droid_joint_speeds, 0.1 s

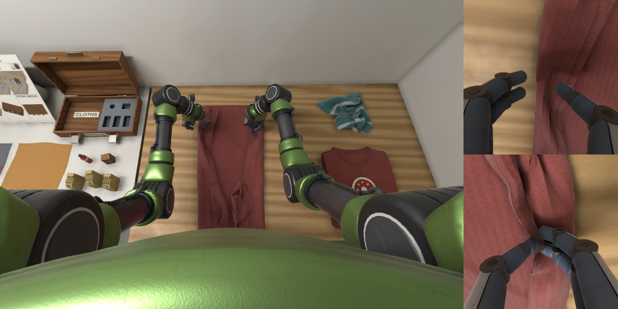R joints -6 18 70 39 -85 93, 575 -105 27, 0 -2 -100, 0 -100 2, 0, tips 0 -8 146, 12 6 148, -12 5 148. L joints 0 11 86 40 -91 91, 557 150 70, 9 0 -100, 0 -100 0, 36, tips 0 27 146, 12 -26 147, -12 -26 146. Torso joints 706. Base. Head 0 68. Camera 91 0 886, 37 0 -93, 0 -100 0

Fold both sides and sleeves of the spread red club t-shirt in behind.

[-0.06, 0.01, 0.04, -0.09, -0.01, 0.10, 1.00, 0.000, 0.000, 0.000, 0.000, 0.000, 0.000, 0.000, 0.000, 0.000, 0.00, 0.00, 0.00, 0.00, 0.00, 0.00, 0.71, 0.000, 0.000, 0.000, 0.000, 0.000, 0.000, 0.000, 0.000, 0.000, 0.000, 0.000, 0.000, 0.00, 0.00, 0.00]
